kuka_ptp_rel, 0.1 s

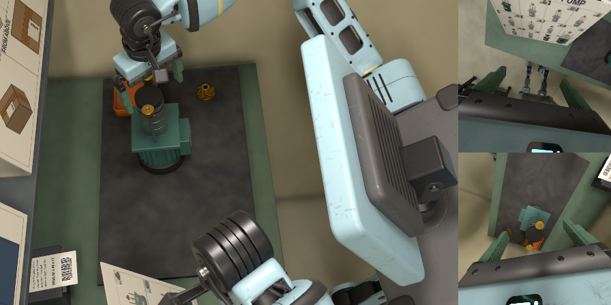R joints 5 137 31 85 -48 91 81, 496 -394 341, -1 1 -100, 89 45 0, 110. L joints 161 23 -86 78 127 -116 65, 442 121 460, 0 0 -100, 0 -100 0, 110. Torso joints 373. Base. Camera 488 421 1337, -9 -54 -84, -98 22 -4

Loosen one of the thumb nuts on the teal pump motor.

R: PTP_REL {A1 -0.77, A2 0.18, A3 -0.89, A4 -0.90, A5 0.12, A6 -0.95, A7 10.63}
L: PTP_REL {A1 0.08, A2 -0.08, A3 0.02, A4 -0.14, A5 0.01, A6 -0.08, A7 -0.02}
